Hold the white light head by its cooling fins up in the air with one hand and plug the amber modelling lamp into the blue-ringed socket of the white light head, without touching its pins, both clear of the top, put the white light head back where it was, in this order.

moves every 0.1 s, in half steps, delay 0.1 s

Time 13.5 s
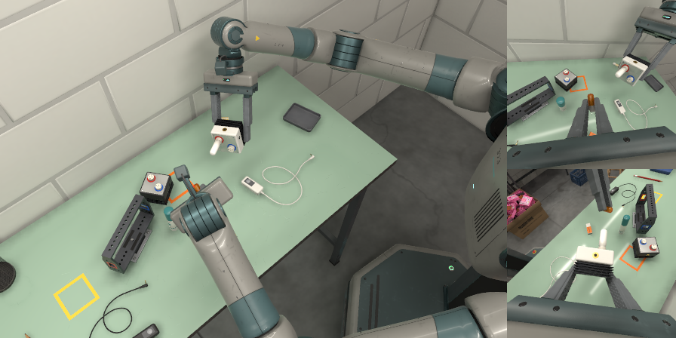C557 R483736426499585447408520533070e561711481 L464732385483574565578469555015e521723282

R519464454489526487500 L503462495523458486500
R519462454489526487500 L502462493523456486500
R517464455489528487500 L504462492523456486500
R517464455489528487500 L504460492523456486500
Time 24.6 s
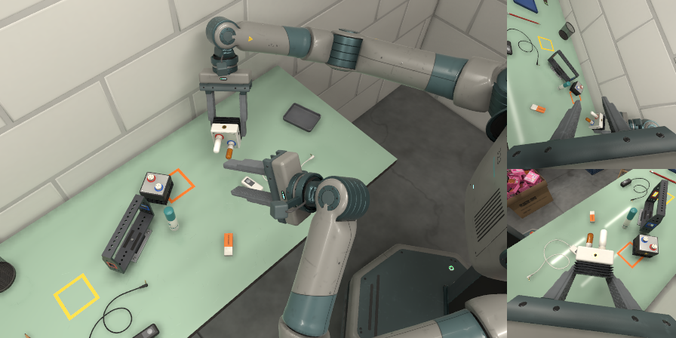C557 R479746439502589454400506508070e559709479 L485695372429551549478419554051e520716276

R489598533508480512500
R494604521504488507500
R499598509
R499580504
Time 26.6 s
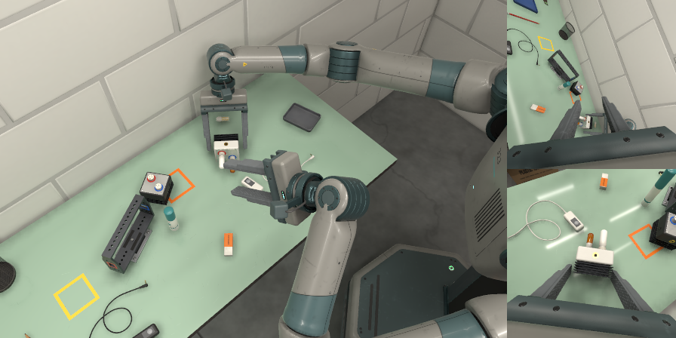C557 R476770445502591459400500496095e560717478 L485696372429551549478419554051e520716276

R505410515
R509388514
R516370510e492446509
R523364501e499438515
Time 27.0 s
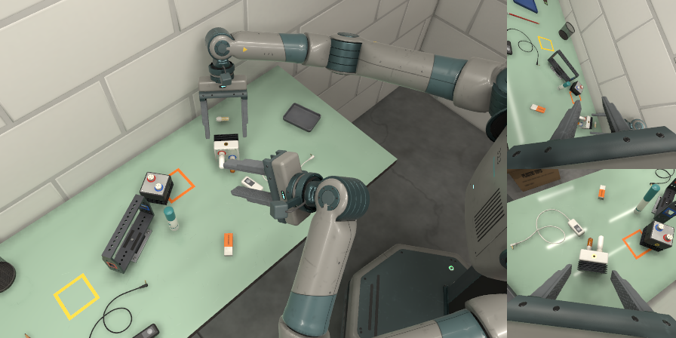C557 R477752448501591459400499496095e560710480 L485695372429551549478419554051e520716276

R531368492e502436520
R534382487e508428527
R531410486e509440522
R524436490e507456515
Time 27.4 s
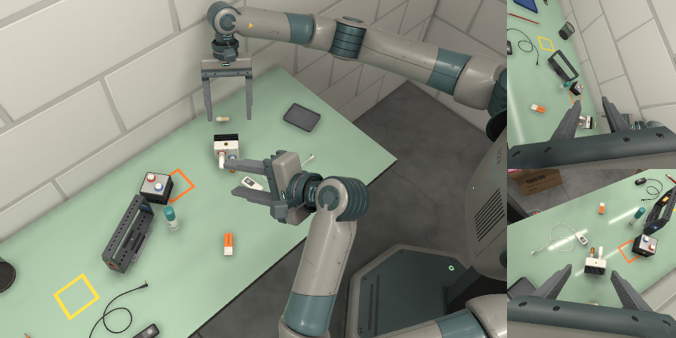C557 R482735446501591459400499496095e562700485 L485695372429551549478419554051e520716276

R516462491e502472506
R509480495e497488499
hold
hold
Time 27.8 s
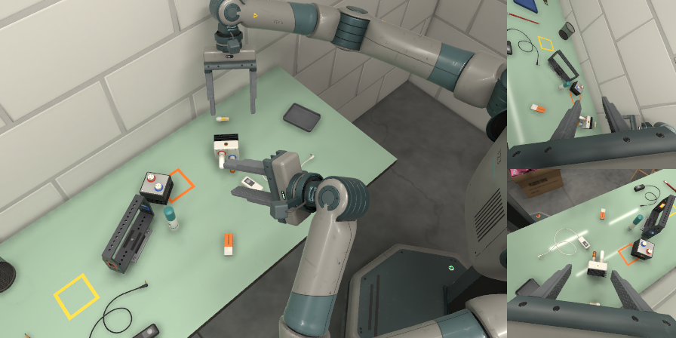C557 R483732445501591459400500496095e562697486 L485696372429551549478419554051e520716276

hold
hold
hold
hold
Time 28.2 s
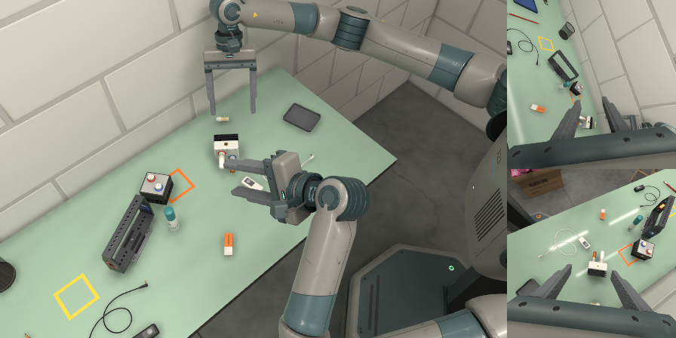C557 R483732445501591459400500496095e562697486 L485695372429551549478419554051e520716276

hold
hold
hold
hold
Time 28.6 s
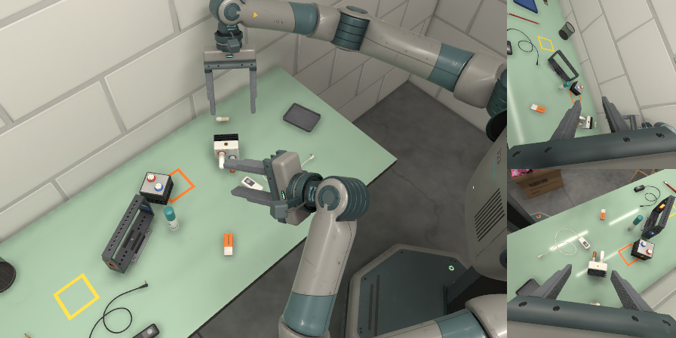C557 R483732445501591459400500496095e562697486 L485695372429551549478419554051e520716276

done
